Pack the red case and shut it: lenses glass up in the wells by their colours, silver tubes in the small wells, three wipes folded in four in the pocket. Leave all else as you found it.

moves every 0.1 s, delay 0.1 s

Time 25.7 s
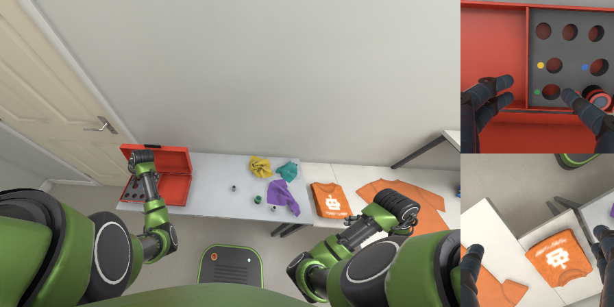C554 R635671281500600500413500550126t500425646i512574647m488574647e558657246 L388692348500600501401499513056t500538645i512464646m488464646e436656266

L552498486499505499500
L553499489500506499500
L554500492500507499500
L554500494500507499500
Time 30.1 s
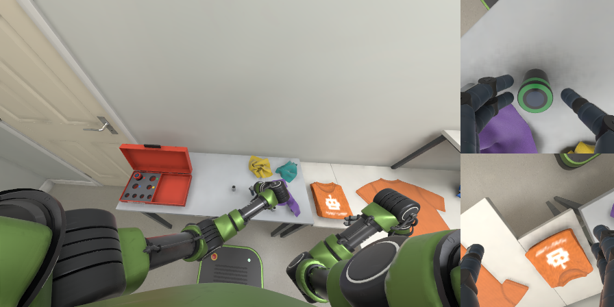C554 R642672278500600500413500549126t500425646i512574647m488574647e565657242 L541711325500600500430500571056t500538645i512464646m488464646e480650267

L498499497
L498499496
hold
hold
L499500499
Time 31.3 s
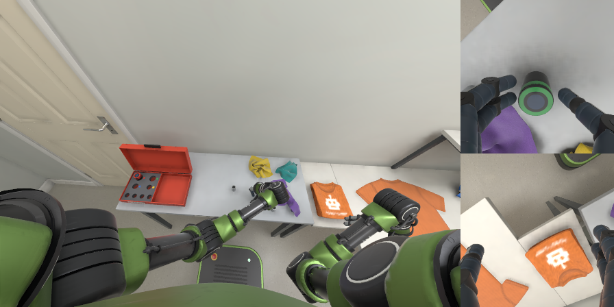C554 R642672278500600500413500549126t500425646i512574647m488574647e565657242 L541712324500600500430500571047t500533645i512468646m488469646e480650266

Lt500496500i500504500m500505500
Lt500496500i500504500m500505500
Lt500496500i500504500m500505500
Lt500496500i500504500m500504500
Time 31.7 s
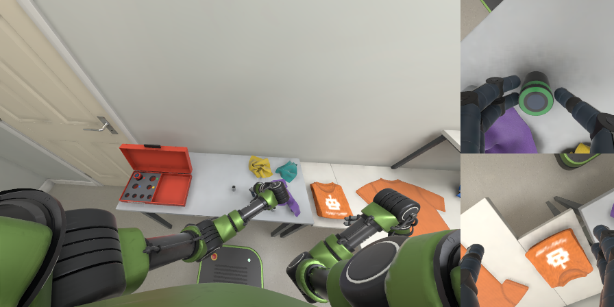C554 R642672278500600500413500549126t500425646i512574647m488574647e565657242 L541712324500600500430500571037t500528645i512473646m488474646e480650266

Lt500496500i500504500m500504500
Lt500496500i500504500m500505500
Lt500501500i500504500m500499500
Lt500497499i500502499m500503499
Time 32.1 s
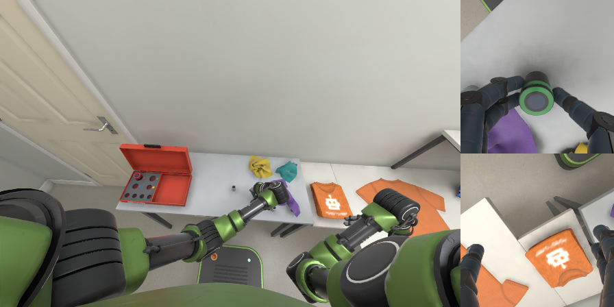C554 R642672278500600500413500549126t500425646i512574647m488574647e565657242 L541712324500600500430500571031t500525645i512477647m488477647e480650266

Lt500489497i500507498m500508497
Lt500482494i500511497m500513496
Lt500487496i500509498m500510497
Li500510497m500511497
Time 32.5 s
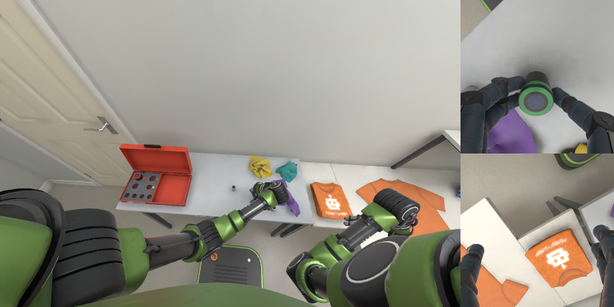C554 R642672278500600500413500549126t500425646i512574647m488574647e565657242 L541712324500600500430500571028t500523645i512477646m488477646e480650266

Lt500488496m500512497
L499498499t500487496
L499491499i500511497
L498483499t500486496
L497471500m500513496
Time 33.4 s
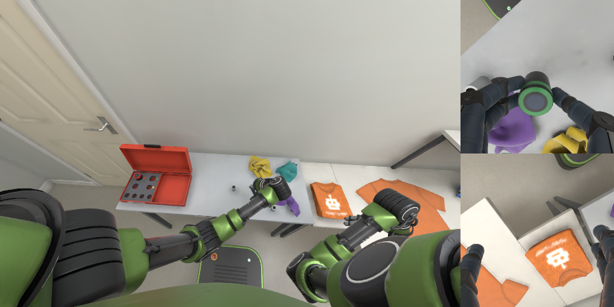C554 R642672278500600500413500549126t500425646i512574647m488574647e564657242 L537698325500600501428500570028t500523645i512478646m488477646e476651265

L448488510500493500500
L446493510500493501500i500514495
L445495509500493501500
L445496509500493500500
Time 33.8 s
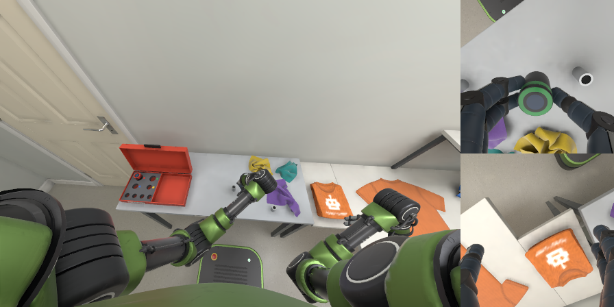C554 R642672278500600500413500549126t500425646i512574647m488574647e565657242 L519694329500600500422500563028t500523645i512478646m488478646e466655262

L445496509500492500500
L445497508500492500500
L445498508500492501500
L445499507500492501500
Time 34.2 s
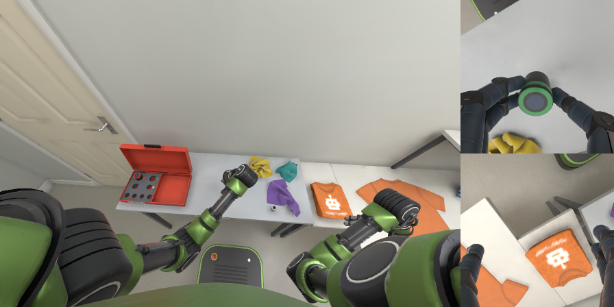C554 R642672278500600500413500549126t500425646i512574647m488574647e565657242 L499693332501600500417501555028t500523645i512478646m488478646e458656258

L445500507500492501500
L445500507501492501500
L445499507501492501500
L444499507500492501500
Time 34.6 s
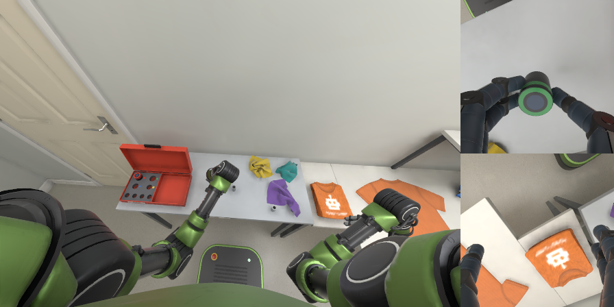C554 R642672278500600500413500549126t500425646i512574647m488574647e565657242 L480693335500600500411500547028t500523645i512478646m488478646e452657254

L445499507500492500500
L445500507500492500500
L445500507501492500500
L445499508501492501500
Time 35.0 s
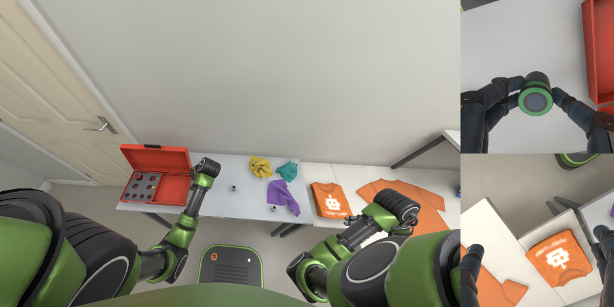C554 R635671281500600500413500550126t500425646i512574647m488574647e558657246 L453693342501600500407501538028t500523645i512478646m488478646e443657255

L445499507501492501500
L445499507500492501500
L445499507500492501500
L445499508500492501500
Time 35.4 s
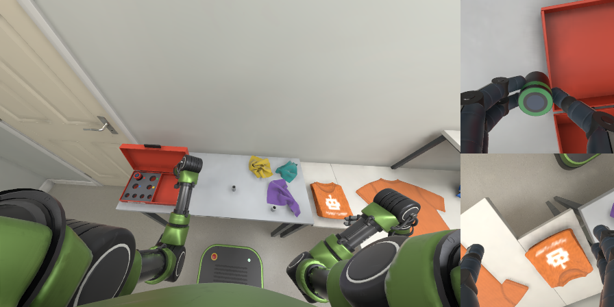C554 R635671281500600500413500550126t500425646i512574647m488574647e558657246 L434693345501600500404501528028t500523645i512478646m488478646e442657256

L445499509500492501500
L445500510500492501500
L446501512501493501500
L447502514501494501500
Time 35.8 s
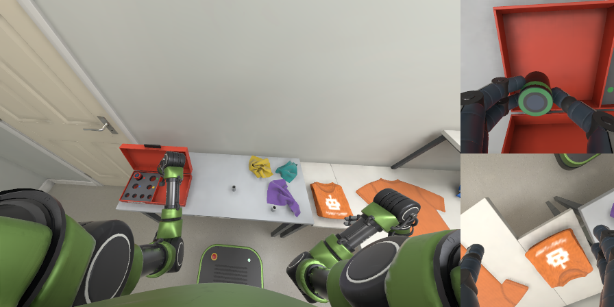C554 R635671281500600500413500550126t500425646i512574647m488574647e558657246 L414693348500600500402501519028t500523645i512478646m488478646e440656262

L448502516501495501500
L448502517500496500500
L448503517500496500500
L448503517500496501500
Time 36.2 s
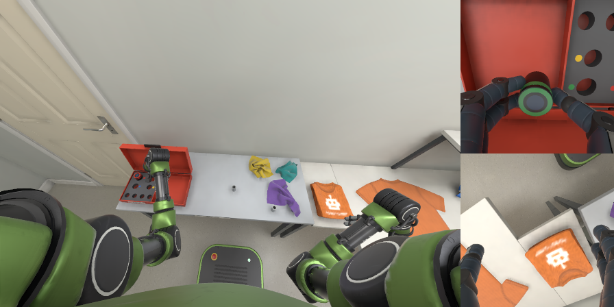C554 R635671281500600500413500550126t500425646i512574647m488574647e558657246 L395694354501600500401501513028t500523645i512478646m488478646e435655272

L450505516500496501500
L458511514501497501500
L469517510
L483519505
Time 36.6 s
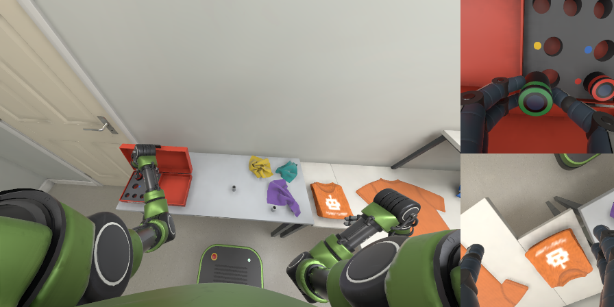C554 R640673278500600500413500549126t500425646i512574647m488574647e563659242 L383699354501600500400501507028t500523645i512478646m488478646e434653275

L493516502
L499510500
L501505499
hold
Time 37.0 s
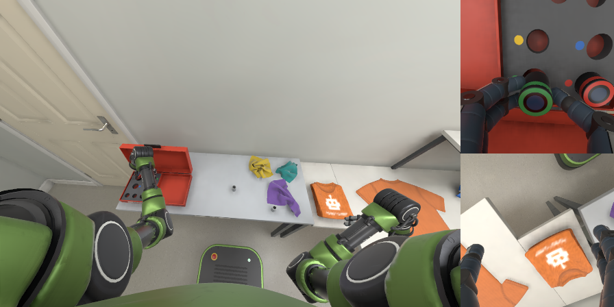C554 R640673277500600500413500549126t500425646i512574647m488574647e564659242 L380705356500600500400500507028t500523645i512478646m488478646e433653275

hold
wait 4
L501498499
hold
hold
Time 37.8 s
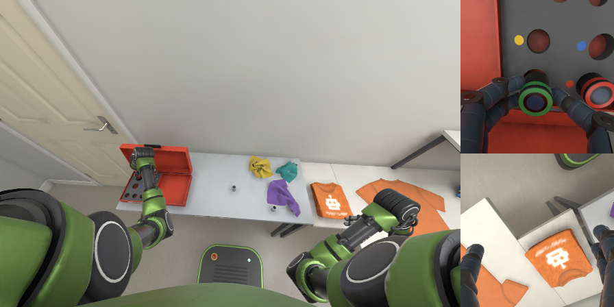C554 R640673278500600500413500549126t500425646i512574647m488574647e563659242 L380705356500600501400500507028t500523645i512478646m488478646e433653275

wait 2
L500500499
L500501499
L501502499
L501503499
L501504499
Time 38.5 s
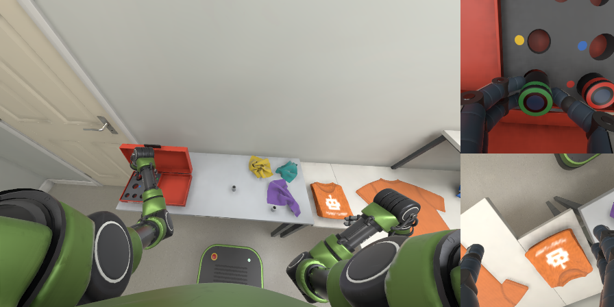C554 R640673278500600500413500549126t500425646i512574647m488574647e563659242 L380705356500600501400500507028t500523645i512478646m488478646e433653275

L500504499
L500504499
L500504499500499500500
L500504499
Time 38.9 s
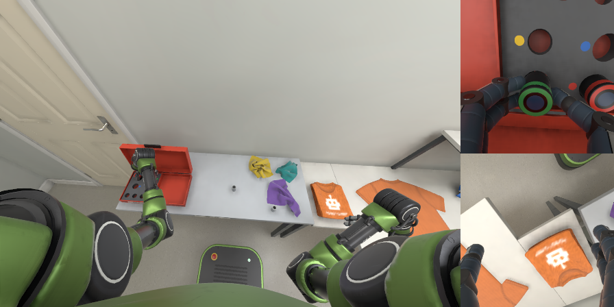C554 R640673278500600500413500549126t500425646i512574647m488574647e563659242 L380707356500600501400500507028t500523645i512478646m488478646e433653275

L500504499
L500505499
L500505499
L500505499
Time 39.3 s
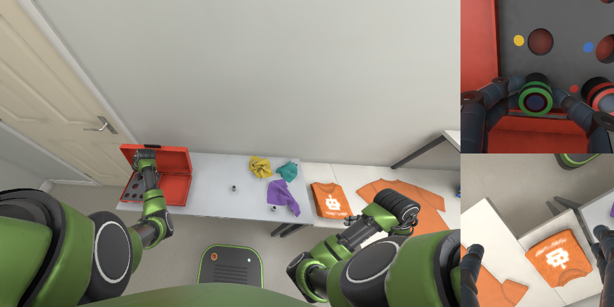C554 R640673278500600500413500549126t500425646i512574647m488574647e563659242 L380709356500600500400500506028t500523645i512478646m488478646e433653275

L500504499m500517494
L500504499
L500504499
L500504499
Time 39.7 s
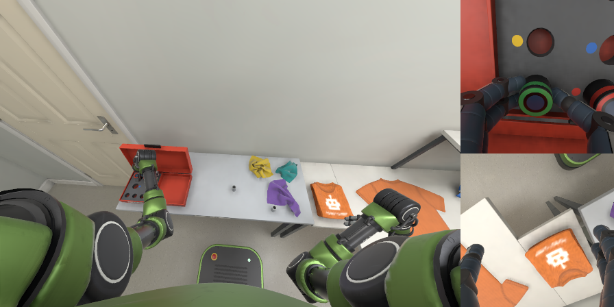C554 R640673277500600500413500549126t500425646i512574647m488574647e563659242 L380711356500600500400500506028t500523645i512478646m488478646e433653275

L500503499
L500504499
L500499499
hold
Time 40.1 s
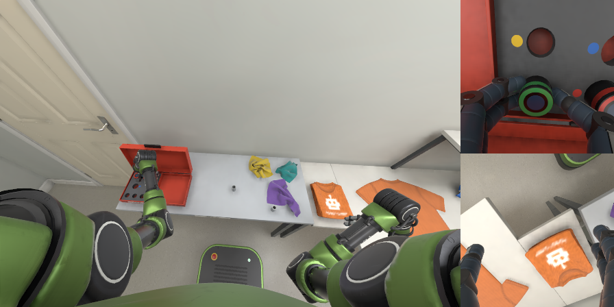C554 R635671281500600500413500550126t500425646i512574647m488574647e558657246 L376710361500600501400500507028t500523645i512478646m488478646e428651281

hold
hold
hold
hold
Lt500492498i500507498m500508498
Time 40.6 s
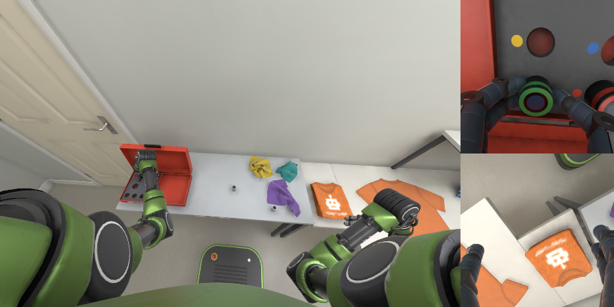C554 R640673277500600500413500549126t500425646i512574647m488574647e563659242 L380711355500600501400500506028t500523645i512478646m488478646e433653275

Lt500501500i500501500m500501500
Lt500501500i500498500m500498500
Lt500502500i500497500m500497500
Lt500503500i500496500m500496500
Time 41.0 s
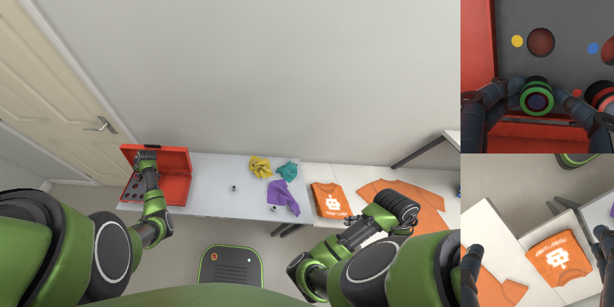C554 R640673278500600500413500549126t500425646i512574647m488574647e563659242 L380711356500600500400500506032t500526645i512476646m488476646e433653275

Lt500506500i500494500m500493500
Lt500506500i500494500
Lt500504500m500495500
hold
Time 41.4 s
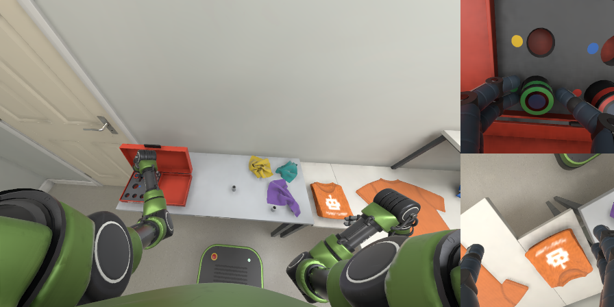C554 R640673278500600500413500549126t500425646i512574647m488574647e563659242 L380711356500600500400500506044t500531645i512471646m488470646e433653275

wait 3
L500492499
L500483498m500500501
L503472497
L508466495
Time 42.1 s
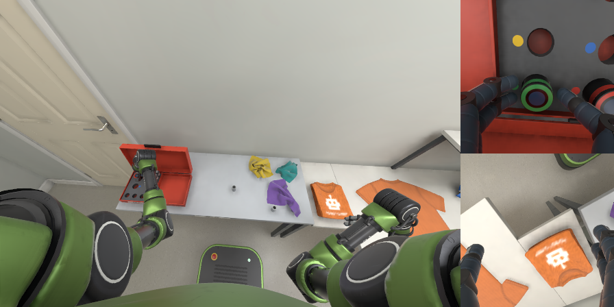C554 R640673278500600500413500549126t500425646i512574647m488574647e563659242 L380709355500600500400500507046t500532645i512470646m488469646e434653275

L521468490500502500500i500499501
L535476486500504500500
L545485483499505500500m500500499
L550491483499505500500
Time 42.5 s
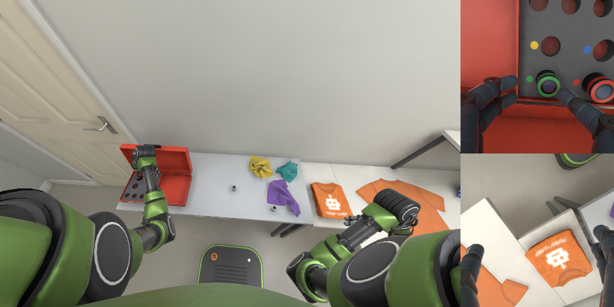C554 R640673277500600500413500549126t500425646i512574647m488574647e563659242 L389698352500600501400499509046t500532645i512469647m488469647e438656269

L551494482499505499500
L551496482500505499500
L551496484500504499500
L552497486500504499500
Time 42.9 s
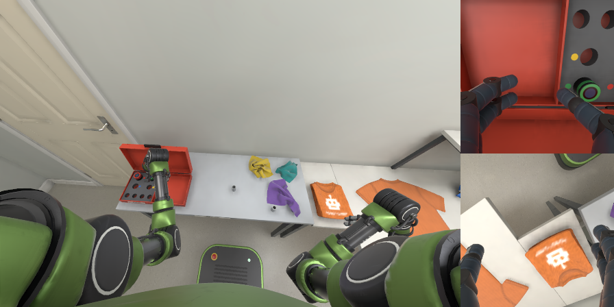C554 R635671281500600500413500550126t500425646i512574647m488574647e558657246 L403694351499600500401499516046t500532645i512468647m488469646e439656264

L553498489500505499500
L554500492500506499500
L554500495500506500500
L553501496499506500500
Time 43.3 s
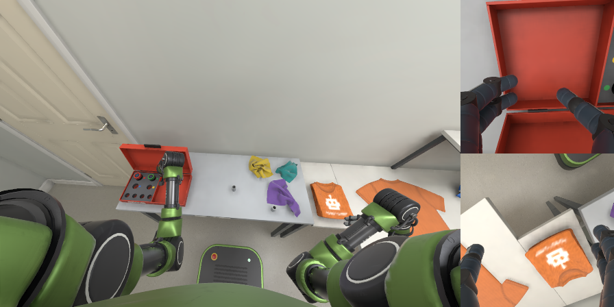C554 R635671281500600500413500550126t500425646i512574647m488574647e558657246 L422693348500600501403499522046t500532645i512468647m488469646e442657259

L553501498500506499500
L554501498500506499500
L554501497500506499500
L554501498500506499500
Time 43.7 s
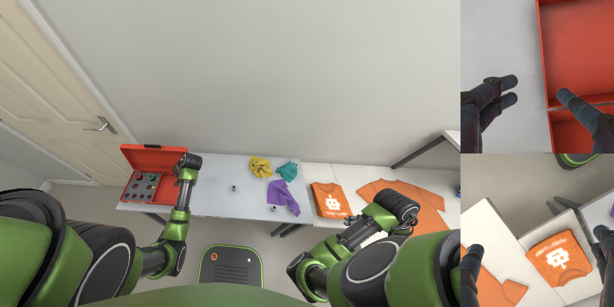C554 R635671281500600500413500550126t500425646i512574647m488574647e558657246 L442694347499600501404499530046t500532645i512468647m488469646e444657259

L554501498500506499500
L554501498500506499500
L553501497500507499500
L553501497499506499500
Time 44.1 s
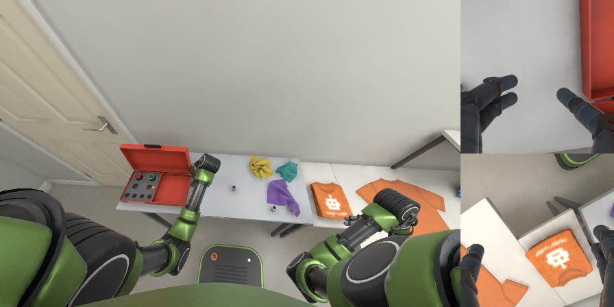C554 R635671281500600500413500550126t500425646i512574647m488574647e558657246 L459694347499600501407499536046t500532645i512468647m488469646e446657261

L553500497500506499500
L554501497500506499500
L554501497500506499500
L552503498500506499500
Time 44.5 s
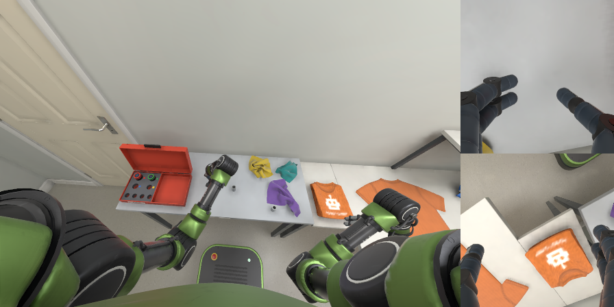C554 R635671281500600500413500550126t500425646i512574647m488574647e558657246 L481695346499600501410499544046t500532645i512468647m488469646e452655267

L547513498500505499500
L540525498500504499500
L527533498500503499500
L514535499
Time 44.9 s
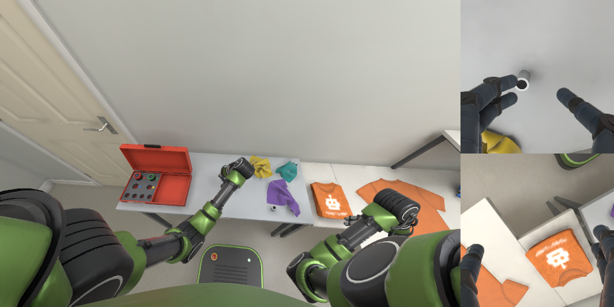C554 R642672278500600500413500549126t500425646i512574647m488574647e565657242 L504701342499600500413499549046t500532645i512468647m488469646e465654267

L506529499
L502521499
L501511499
hold
